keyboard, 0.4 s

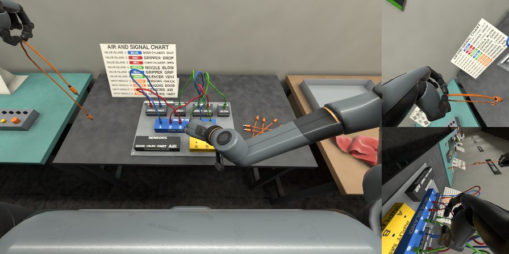R 33 517 328, 16 73 67, -96 -6 28, 9, tips 18 28 107, 26 64 109, 6 44 75, -13 40 66. L -472 222 428, -34 94 0, 2 1 -100, 0, tips 18 -38 108, 24 -52 109, 6 -45 63, -14 -43 56. Base. Head 0 57. Camera 714, 0 84 54, 100 0 0

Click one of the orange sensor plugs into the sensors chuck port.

-
